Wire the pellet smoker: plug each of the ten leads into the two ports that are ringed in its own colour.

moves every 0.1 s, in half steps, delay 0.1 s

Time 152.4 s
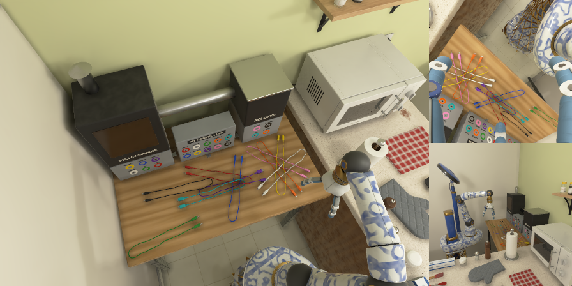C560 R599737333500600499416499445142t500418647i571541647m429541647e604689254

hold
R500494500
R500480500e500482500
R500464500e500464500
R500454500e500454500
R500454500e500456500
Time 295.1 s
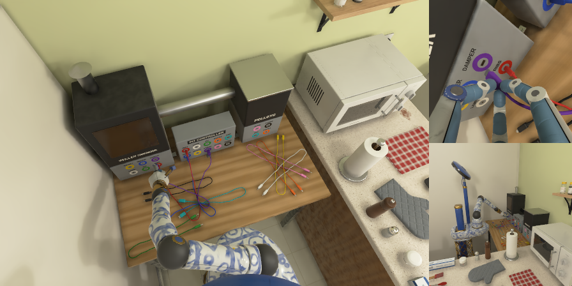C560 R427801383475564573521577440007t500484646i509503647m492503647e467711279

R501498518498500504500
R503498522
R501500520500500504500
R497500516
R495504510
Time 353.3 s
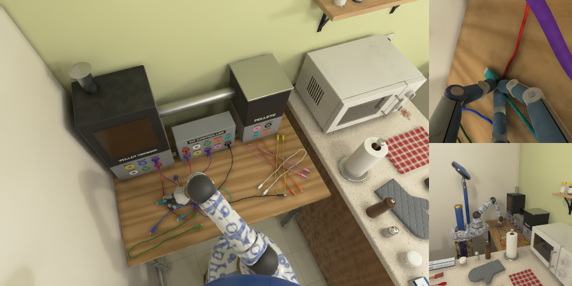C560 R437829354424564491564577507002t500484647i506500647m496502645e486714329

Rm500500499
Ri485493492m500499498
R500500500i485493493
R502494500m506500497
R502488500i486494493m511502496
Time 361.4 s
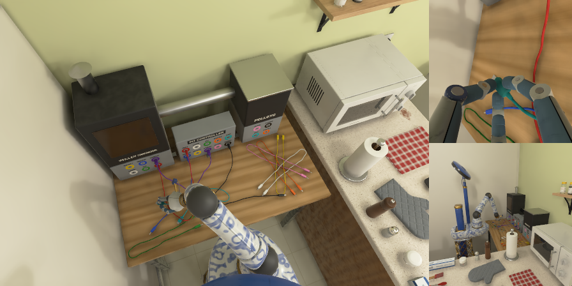C560 R434811347424564509564577492013t500485647i515503647m487503647e488697313

R516392497502494506500
R518388497499494508500
R520390499499492510500
R524392502499492510500
R526394506499492510500
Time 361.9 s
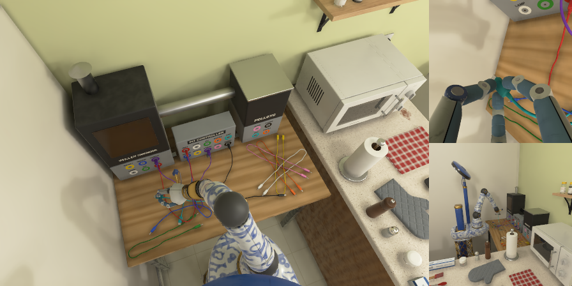C560 R439782345419558505558581496013t500485647i515503647m487503647e509680302

R528392506501492512500
R528394506501490512500
R530394506499490512500
R530394508499490512500
R531396510499490512500
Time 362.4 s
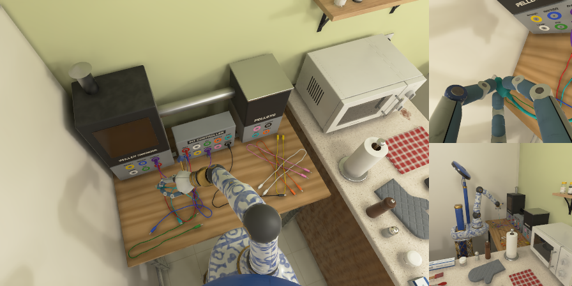C560 R446753347413549499549587501013t500485647i515503647m487503647e528673291

R531396510499490514500
R531396510497490514500
R532396508497490514500
R531396510499490514500
R533394512499490514500
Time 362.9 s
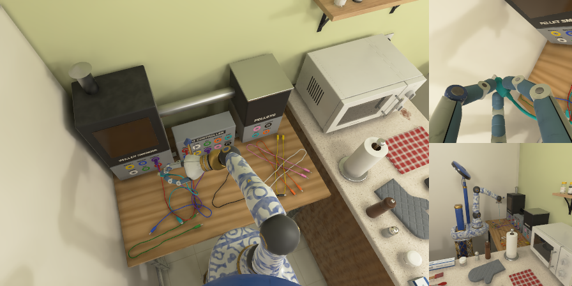C560 R455725349408539491539592504013t500485647i515503647m487503647e538671284

R531396510497490514500
R531396510497490514500
R531396510497490514500
R529396512497490514500
R529396512497490514500
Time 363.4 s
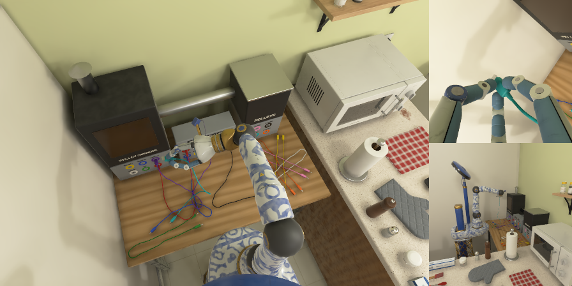C560 R463697351406528483528596505013t500485647i515503647m487503647e540671283

R527396510497490514500
R525394510497490516500
R521394509497490514500
R521392511497490514500
R517392509495492514500
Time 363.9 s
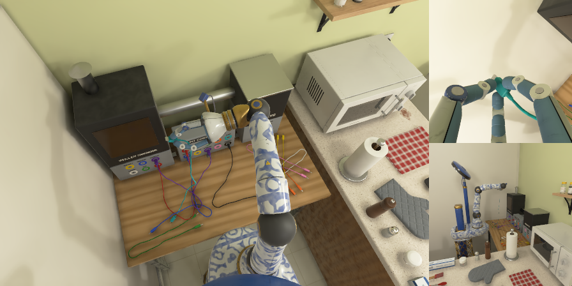C560 R471669354405518474517598505013t500485647i515503647m487503647e537672289

R516394507495492514500e471514548
R510404505497494510500
R504416504
R502434502498498506500
R500454502
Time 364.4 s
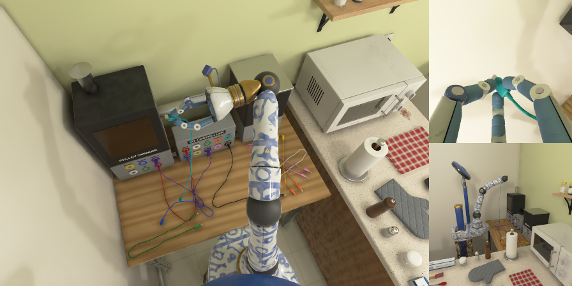C560 R474643355405512470512599504013t500485647i515503647m487503647e531675302

R498474502
hold
R500498502
hold
hold
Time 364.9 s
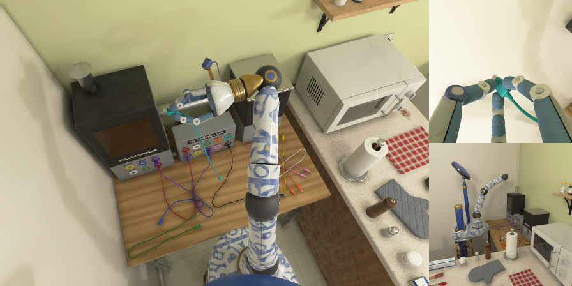C560 R474639355405510469509600503013t500485647i515503647m487503647e530676306

hold
hold
hold
hold
hold
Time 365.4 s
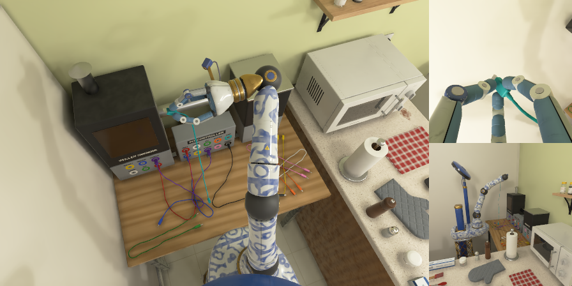C560 R474639355405510469509600503013t500485647i515503647m487503647e530676306

hold
hold
hold
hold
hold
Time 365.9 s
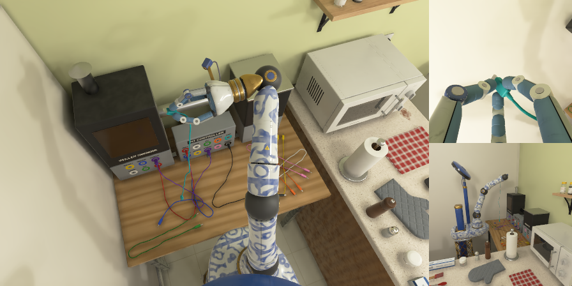C560 R474639355405510469509600503013t500485647i515503647m487503647e530676306

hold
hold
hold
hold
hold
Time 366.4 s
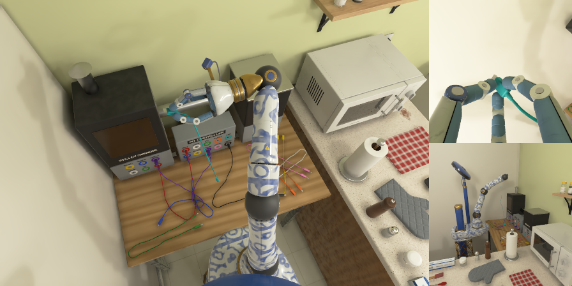C560 R474639355405510469509600503013t500485647i515503647m487503647e530676306

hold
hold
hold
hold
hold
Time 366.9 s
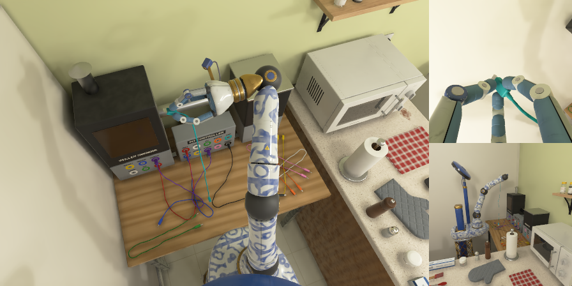C560 R474639355405510469509600503013t500485647i515503647m487503647e530676306

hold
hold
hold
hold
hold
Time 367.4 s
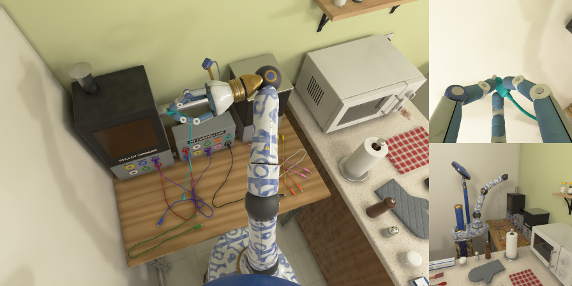C560 R474639355405510469509600503013t500485647i515503647m487503647e530676306

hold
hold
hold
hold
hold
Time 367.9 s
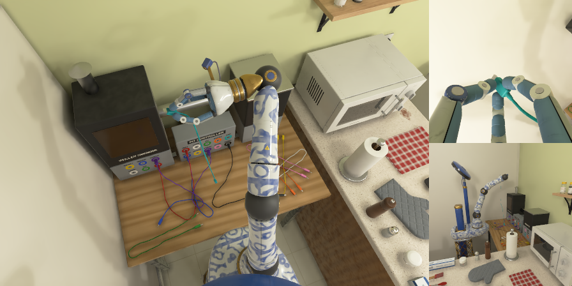C560 R474639355405510469509600503013t500485647i515503647m487503647e530676306

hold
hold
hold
R492500499
R484502499
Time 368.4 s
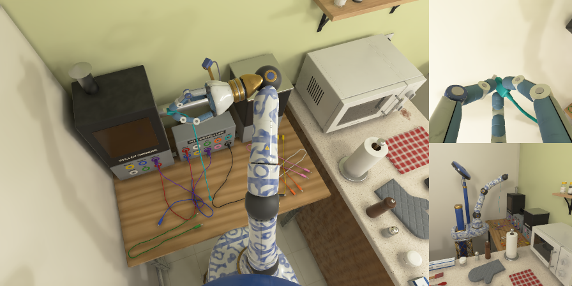C560 R474639355405510469509600503013t500485647i515503647m487503647e530676306

R474504498500498500500
R466506496
R456506497500496500500
R448506495
R438510496500496500500
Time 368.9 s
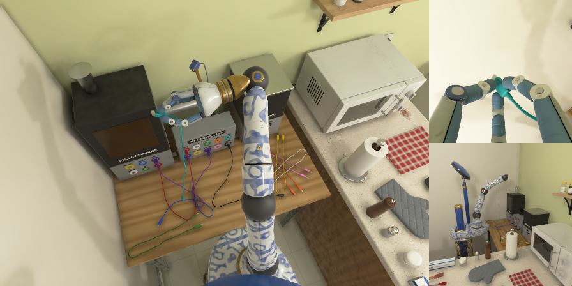C560 R465640354406510467509600503013t500485647i515503647m487503647e528677306

R428510493500496500500
R418512495500496500500
R410514494500496500500
R404516494502496500500
R400526496502496498500
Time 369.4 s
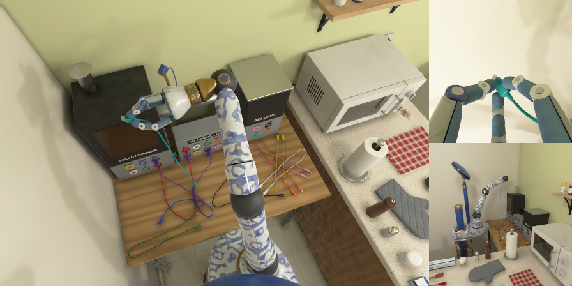C560 R444643353408510463509599504013t500485647i515503647m487503647e520679308

R412552502
R439578512500498498500
R505596522502498496500
R566602534502500494500
R606596535502500494500
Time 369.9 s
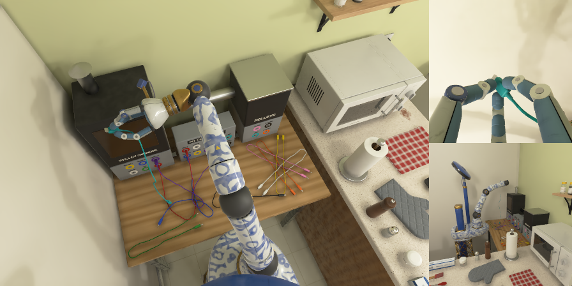C560 R432662356409513460512599505013t500485647i515503647m487503647e513681309

R616586532505500492500
R618584532505502490500
R620584532505504490500
R620584530505506488500
R620588528505508488500
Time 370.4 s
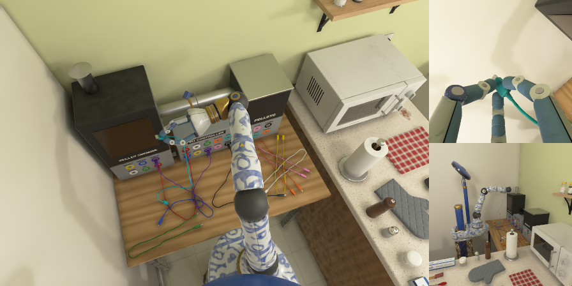C560 R462686364409519464517598508013t500485647i515503647m487503647e523677306

R619588526503510488500e531498512
R619590524503512488500e533500514
R617590524505514486500e533502516
R615592521505516486500e531504518
R613594519503520486500
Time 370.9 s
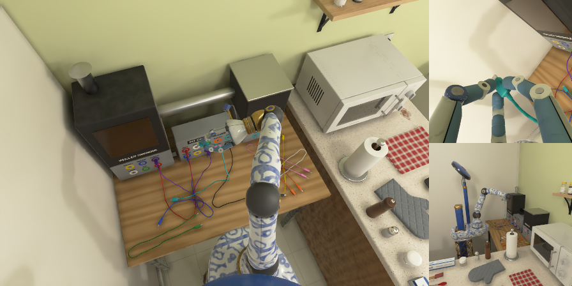C560 R493710370407528475527596508013t500485647i515503647m487503647e531677308

R613598519503522486500
R611602519503524486500
R607604517501528484500
R599608516501530484500
R593614518501534486500
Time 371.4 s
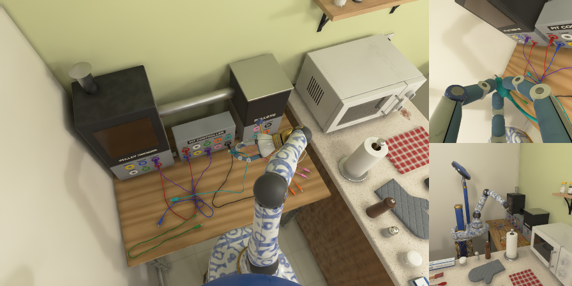C560 R522738375408538497538592502013t500485647i515503647m487503647e537680315

R581622521499536486500
R569628521497540484500e509530549
R551632521497542484500
R535638522497546486500
R523640520495550488500
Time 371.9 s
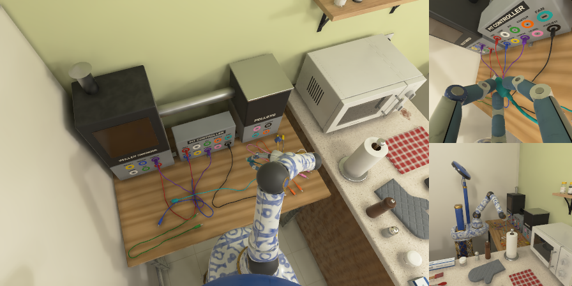C560 R540772382417549528546587485013t500485647i515503647m487503647e541687328

R513638515495552488500e489542547
R501632508495552488500e475550552
R494626506493552490500e467556552
R487616515493554491500e461558548
R480604533492554493500
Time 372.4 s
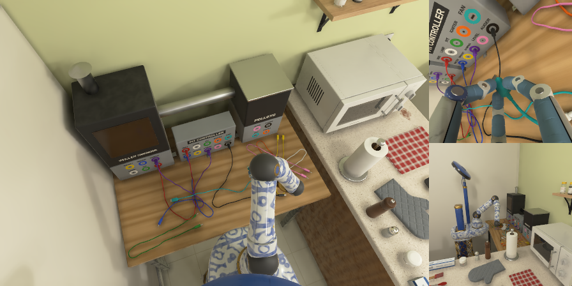C560 R542807385442557558541582460013t500485647i515503647m487503647e538700342

R474582556492552493500
R473562576494552496500
R475544579494548496500
R479532569496544498500
R483520553498534500500
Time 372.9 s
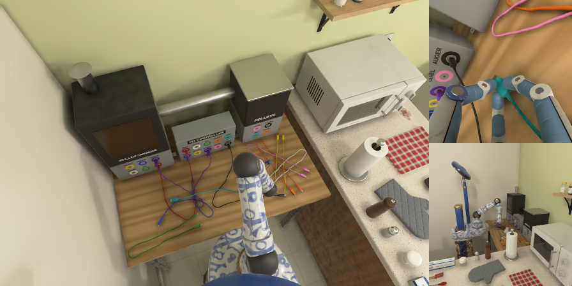C560 R538826402474563573522577440013t500485647i515503647m487503647e525711349

R485512539498524500500
R490504523
R493500508500504500500
hold
hold
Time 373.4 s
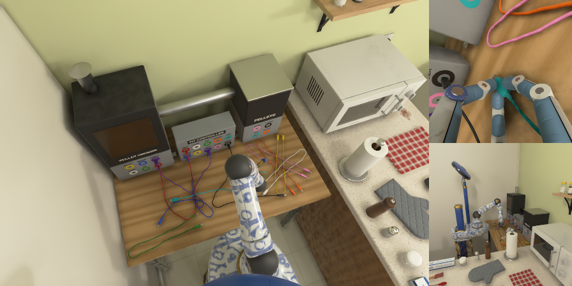C560 R537829408485564575513576437013t500485647i515503647m487503647e518713348

hold
hold
Rt500496500i503506500m495507500
Rt500493500i506509499m491510500
Ri507510499m491511499
Ri506510500m492510500
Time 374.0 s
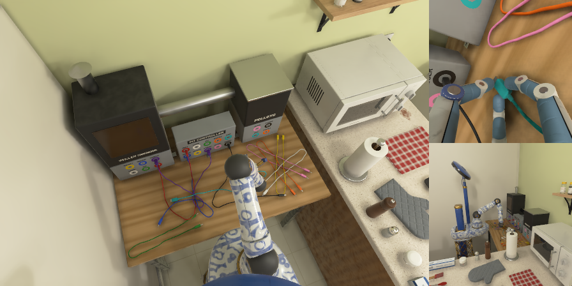C560 R536828409485564575513577437022t500480647i517507645m483507646e518713348

Ri505509501m494510501
Ri504509502m495509502
hold
R502502498i504508503m496508503
R502500496i504509503
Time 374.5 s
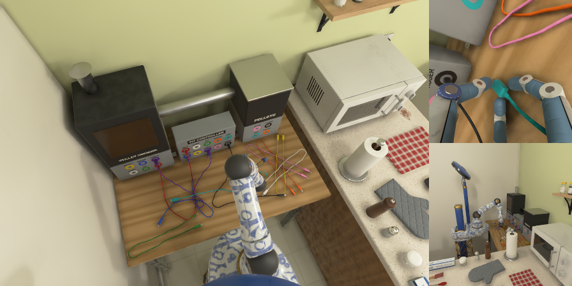C560 R536828409485564575513577437028t500478647i519510644m480510644e518713348

R503496492i504508503m496508503
R503494488m497507503
R503492484i503506502
R503494486i501503502m500503502
R500496494i500501501
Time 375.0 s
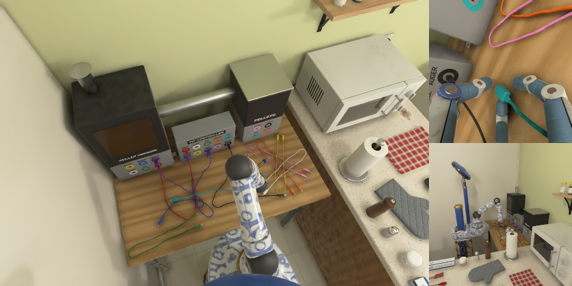C560 R537826406485564575513577437037t500478647i522517648m477517648e518711347

Ri499499500m502499500
Ri498497499m502498499
Ri497495499m503496499
Ri498495499m502495499
Rm502496499
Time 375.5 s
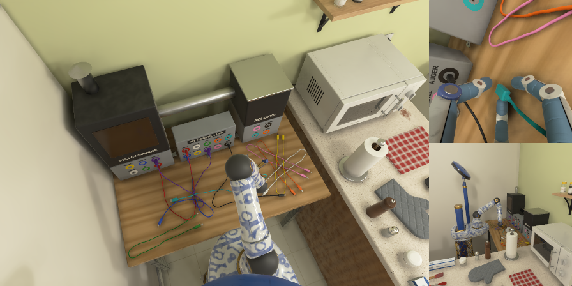C560 R537826406485564575513577437032t500478647i521514648m479514648e518710347

hold
Rm501499499
hold
hold
hold
R500494498492494497500t500501500i498499500m501499500
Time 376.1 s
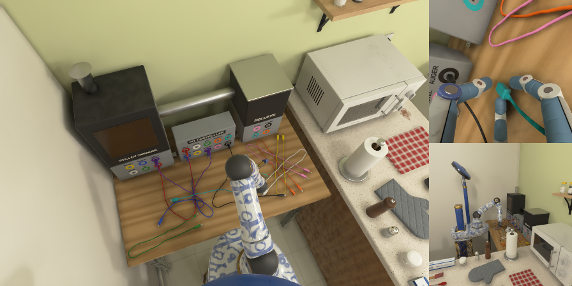C560 R537826406485564575513577437029t500478647i520511647m481511647e518710347

R500490496484486495500
R500488496480484493500
R500490498478484493500
R500492498478484493500
R500492498480484493500
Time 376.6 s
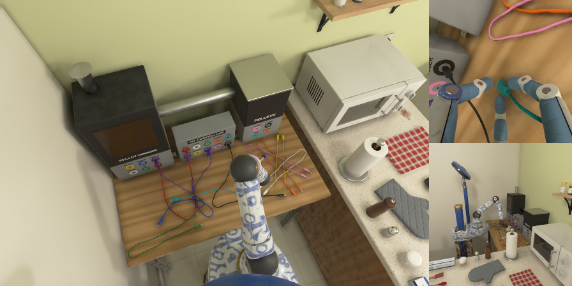C560 R537824405480576562525565429026t500479647i518510647m482511647e522704343

R500496498480484493500
R498498500480482493500
R500500500480484493500
R500502500482486493500
R500504498
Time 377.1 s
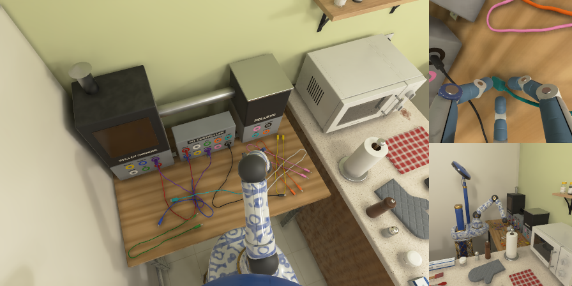C560 R537824404478586545539550423026t500479647i518510647m482510647e528700341

R500508498496496500500
R500510498
R500508500
R500506500
hold
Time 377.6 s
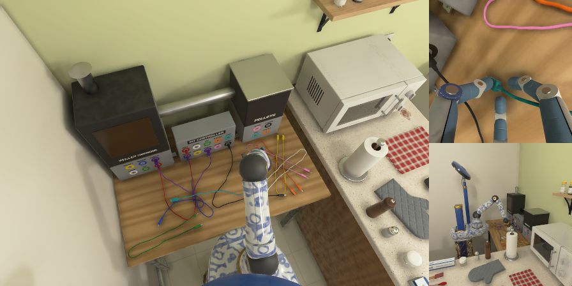C560 R537826404477588542542548423026t500479647i518510647m482510647e529701342

hold
hold
hold
hold
hold
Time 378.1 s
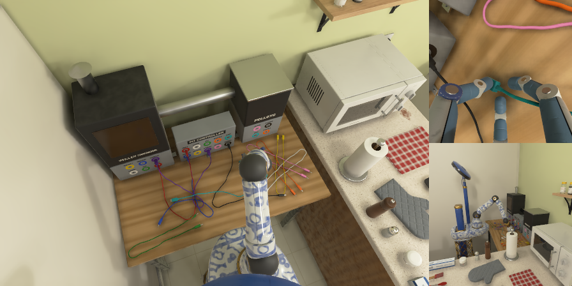C560 R537826404477588542542548423026t500479647i518510647m482510647e529701342

R500488498
R500478500500498500500
R498478500500490500500
R498484502500478500500
R498492504500472500500
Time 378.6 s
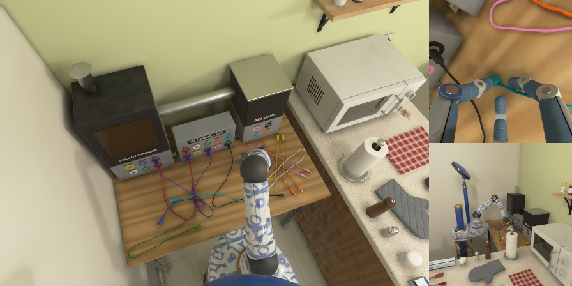C560 R536822404475588541546548425026t500479647i518510647m482510647e529699340

R500498504500472500500
R500500504500472500500
R498498504500472500500
R498498504500472500500
R498502502500474500500
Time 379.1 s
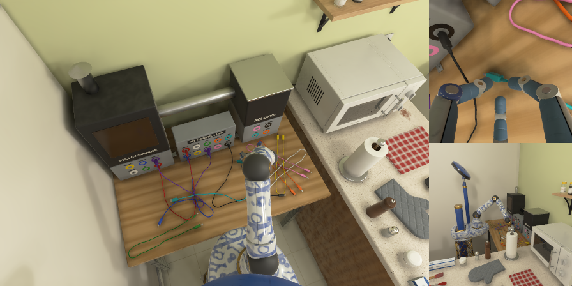C560 R536821405466588533564547440026t500479647i518510647m482510647e532701342

R500510502500484500500
R500518500
R500520500
R500514500
hold
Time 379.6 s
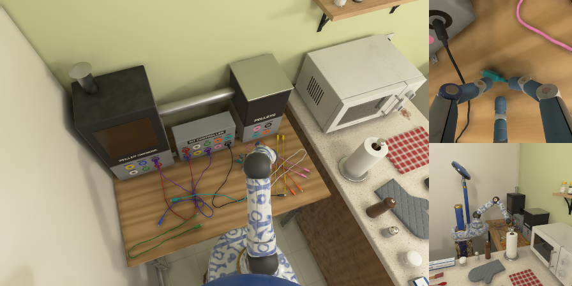C560 R535825405463588529570547446026t500479647i518510647m482510647e533705345

hold
hold
R498500504505492508500t500501499i498499499m501499499
R498498506509486517500t500511496i486492493m513493494
R502500506511484519500t500502500i497499500m502499500
R500500506511482519500t500508497i489494495m510494495
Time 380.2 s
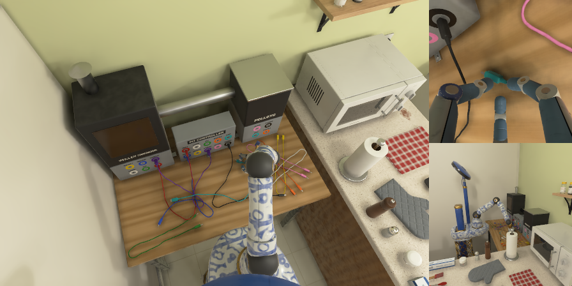C560 R535825405456585530569553451019t500482645i514508645m485509645e537706347

R500502506511482519500t500520489i476486483m523487483
R500502506511484519500t500497501i505503502m496502502
R502504504509484519500t500491505m491506506
R502506504509484519500
R502508504511484519500
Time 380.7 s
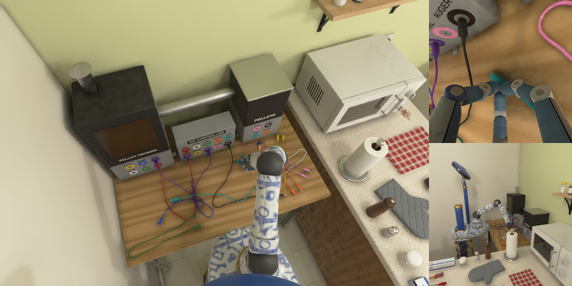C560 R534825407439573529566568467010t500485645i511506644m489506644e546713351

R500508502509486517500t500499500
R498508502505492510500
R500510502
R500510500
R500510500
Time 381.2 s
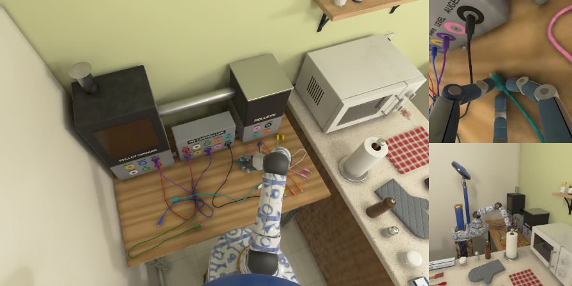C560 R534828408428564526561576478019t500482647i515509646m485508646e553720354

hold
Rm499503501
Ri501503502
Ri501504502m499505501
Rt500501500i489496498m510497499
Ri481493495m519493495
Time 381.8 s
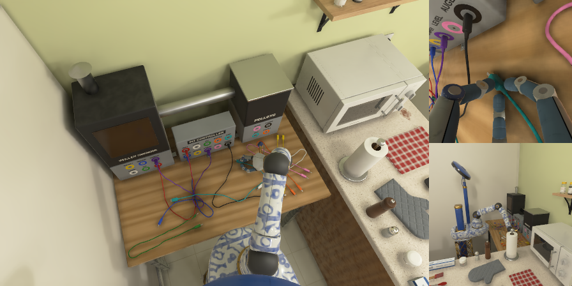C560 R534828408428564527560577478017t500482646i515506646m485506646e553721354

R498504500i481495495
Ri480494493
Ri476494487
Ri473494482
Ri475497483
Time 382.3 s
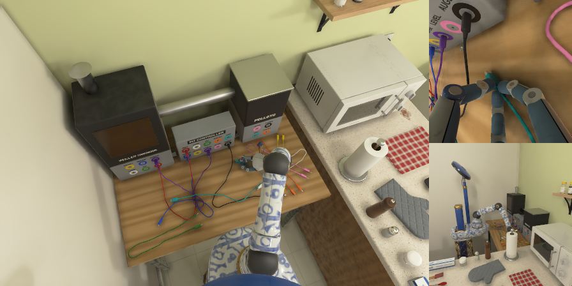C560 R534829408428564526560576478007t500482647i505501647m488501648e553721354

hold
hold
hold
R502502494
R503502486
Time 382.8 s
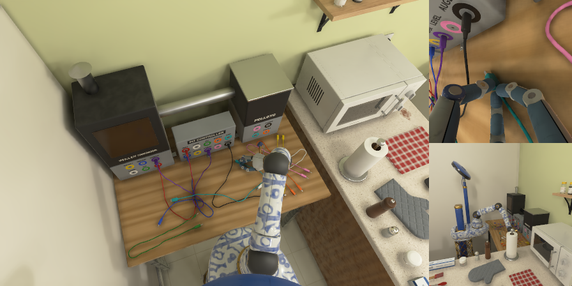C560 R534829408428564526560577478006t500483647i501501644m486500648e553721354

R505496482
R507488482
R507484484
R505486488i504501499
Ri506502498
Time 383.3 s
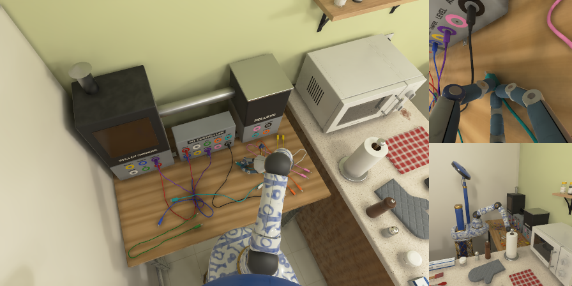C560 R535827403428564527560576478006t500483647i500501643m485501649e553718353

R500496498500498500500i506502497
Ri499502496
R500500500i490500496
Ri481497495m508499496
hold
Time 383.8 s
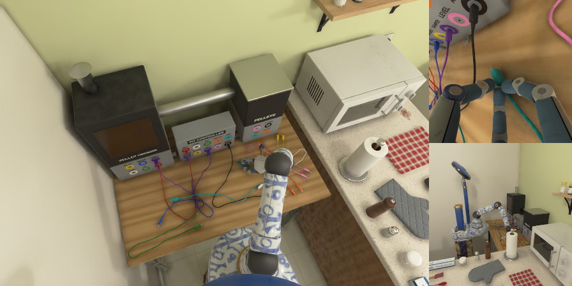C560 R535826403428564526561576478005t500483647i510504643m496500645e554718352

Ri491497498
R500492500i488495495
R500476500i486493493
R498464498494504502500i482492489
R496460496486508505500i480492486
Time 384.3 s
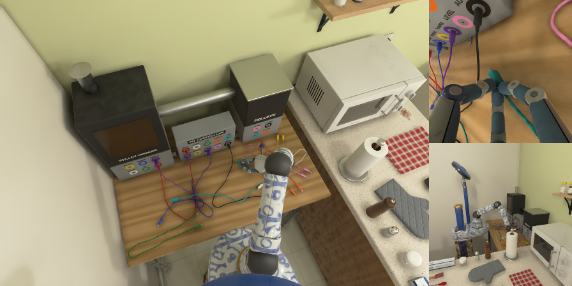C560 R535823403428564526561576478004t500483647i505502645m492498646e553716352

R496462494477514511500i479493484
R494466494473516512500
R492470493471518514500
R490474493469518516500
R490478493471518518500i505500502
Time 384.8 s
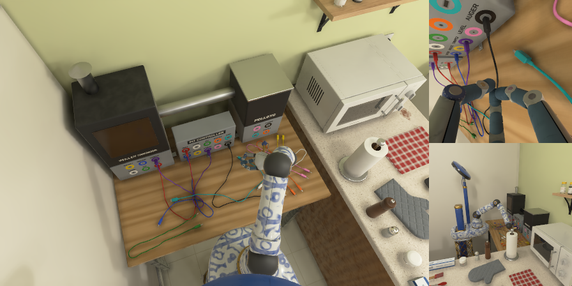C560 R534814401425562522548574453004t500483647i498501641m491496646e551710349

R490482495471518518500
R488484497471518518500
R488484497473518520500
R488486497475518520500
R490488499474520522500
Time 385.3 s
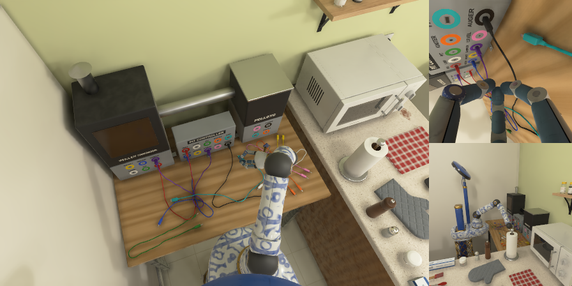C560 R531809400419554520525565428003t500483647i507504645m497497644e552710348

R490488501474520522500
R490488501476518523500
R488490501476518525500
R488490505478518527500
R490492507478518527500
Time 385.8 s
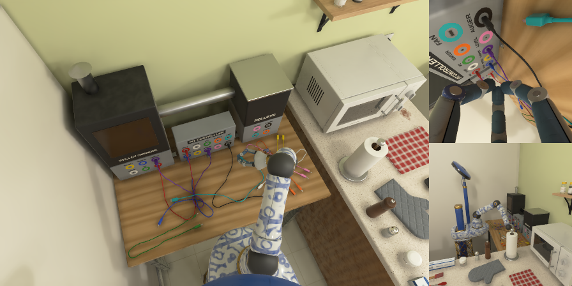C560 R527806401412541524499549413003t500483647i507504645m498497643e555712349

R491490507480518527500
R491492509480520527500
R491494511482520527500
R491494513482518529500
R493494516484518529500
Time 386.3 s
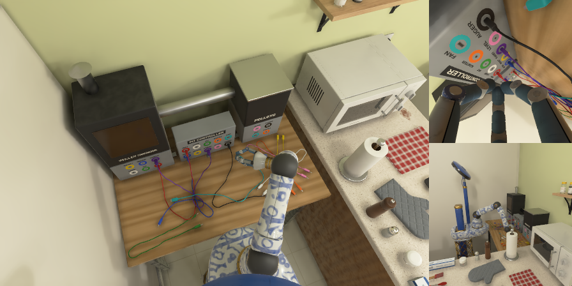C560 R525803404409524534473529408003t500483647i507504645m498497643e559717351

R495496520484520529500
R493498522484520531500
R494500526486518529500
R494502530490516527500
R492502534493512522500
